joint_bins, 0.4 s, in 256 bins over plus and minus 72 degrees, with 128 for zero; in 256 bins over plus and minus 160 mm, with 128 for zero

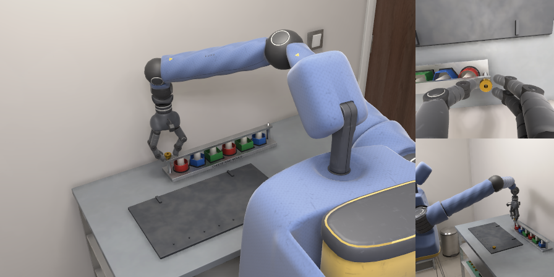R joints 111 -1 -117 66 -72 30 69, 897 132 909, 0 1 -100, 2 100 1, 33, tips 0 -28 176, 15 27 178, -15 27 178. Torso joints 562. Base. Camera -563 487 1822, 82 -29 -50, -36 -93 -6

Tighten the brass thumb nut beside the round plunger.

135 126 115 133 144 137 56 55 128 128 128 128 128 128 128 128 128 128 128 128 128
